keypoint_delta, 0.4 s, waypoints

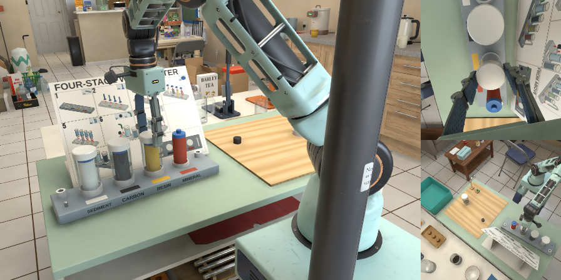R -168 340 832, 0 100 0, -67 0 74, 55. Base. Camera 483, -1 39 92, 100 2 0

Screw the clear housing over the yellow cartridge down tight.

R500500498454500492547499511 B500500500
